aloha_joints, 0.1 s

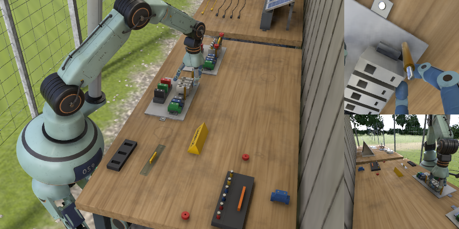R joints -74 41 81 -13 55 62, 152 567 43, 3 1 -100, 95 32 3, 64, tips 0 -86 146, 15 9 147, -15 9 147. Torso joints 228. Base. Camera 895 -664 935, -46 65 -60, 82 57 0
[-1.290, 0.708, 1.410, -0.232, 0.967, 1.087, 0.45, 0.000, -0.086, 0.146, 0.015, 0.009, 0.147, -0.015, 0.009, 0.147, 0.228, 0.000, 0.000, 0.000]

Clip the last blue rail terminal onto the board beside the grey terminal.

[-1.292, 0.694, 1.398, -0.229, 0.993, 1.082, 0.45, 0.000, -0.085, 0.146, 0.015, 0.009, 0.147, -0.015, 0.009, 0.147, 0.228, 0.000, 0.000, 0.000]
